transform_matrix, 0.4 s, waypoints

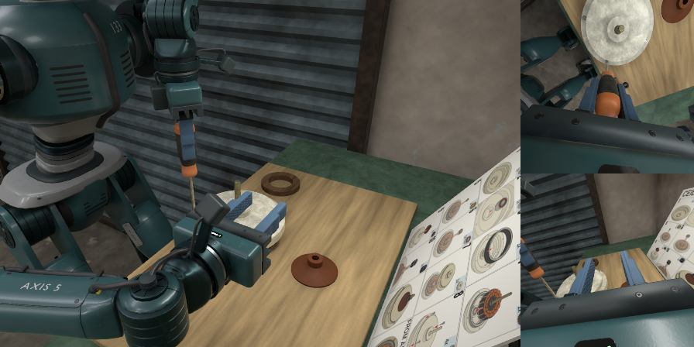R 542 -90 1022, -1 100 0, 100 1 0, 44. L 352 -24 1038, 1 0 -100, 78 -63 1, 29. Base. Camera 759 -464 1318, -44 75 -49, 86 51 0
right matrix: -0.001 1.000 -0.007 0.542 0.002 0.007 1.000 -0.090 1.000 0.001 -0.002 1.022; gripper: 0.044
left matrix: 0.629 0.777 0.006 0.352 0.777 -0.629 -0.002 -0.024 0.002 0.006 -1.000 1.038; gripper: 0.029
base: 0.000 0.000 0.000

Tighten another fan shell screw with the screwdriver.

right matrix: -0.002 1.000 -0.003 0.542 0.003 0.003 1.000 -0.091 1.000 0.002 -0.003 1.022
left matrix: 0.840 0.543 0.007 0.351 0.543 -0.840 -0.003 -0.024 0.004 0.006 -1.000 1.031; gripper: 0.000
